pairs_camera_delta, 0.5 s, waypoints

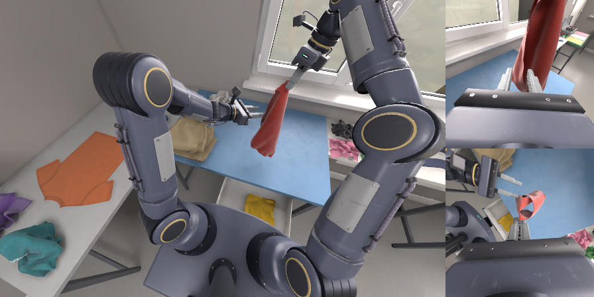R 230 -215 503, -23 51 83, 70 -51 51, 2. L 152 -160 649, 88 -12 46, 37 77 -52, 32. Base. Camera 1555, 0 -56 -83

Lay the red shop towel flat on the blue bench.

R: position x=+0 y=+0 z=+0 grip=-2 | L: position x=+42 y=-9 z=+17 rotation rx=+0.0 ry=+0.0 rz=-0.1 | base forward=+0 left=+0 turn_left=+0.0
